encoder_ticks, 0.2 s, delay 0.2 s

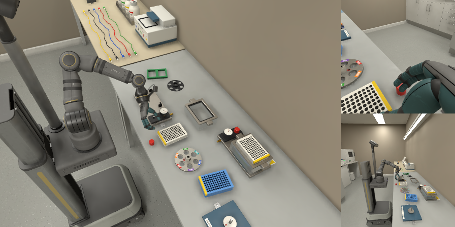R joints -83 49 -92 125 1 55 153, 386 -120 934, 49 -49 -72, -80 -58 -15, 45, tips 13 11 105, 18 69 105, 4 68 105. Torso joints 475. Base. Camera 117 -798 1820, 30 59 -75, 89 -45 1
1102,2607,1006,3469,2057,2677,3789,45,13,11,105,18,69,105,4,68,105,475,0,0,2048

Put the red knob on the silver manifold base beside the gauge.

1149,2693,1042,3561,2069,2611,3773,46,12,10,105,18,69,105,3,69,105,475,0,0,2048
